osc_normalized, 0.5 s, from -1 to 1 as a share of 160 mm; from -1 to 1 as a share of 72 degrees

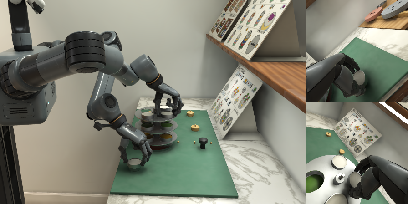R 574 -71 168, -2 1 -100, 98 18 -1, 49, tips 16 13 124, 26 78 124, 6 78 125, -13 42 57. L 429 -218 48, 1 0 -100, -94 34 -1, 46, tips 17 -14 124, 26 -77 125, 6 -76 125, -13 -40 66. Base. Camera 344 -1139 561, 15 94 -31, 99 -16 0

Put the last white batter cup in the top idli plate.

[0.312, -0.167, 0.129, -0.001, -0.004, 0.097, -0.17, 0.006, -0.012, 0.000, 0.001, 0.022, 0.000, 0.000, 0.028, 0.000, -0.001, -0.007, 0.052, 0.000, 0.001, 0.024, 0.001, 0.003, 0.001, 0.40, 0.008, -0.131, -0.024, -0.008, 0.047, -0.010, 0.000, 0.042, -0.019, 0.001, 0.000, -0.026, 0.000, 0.000, 0.000]
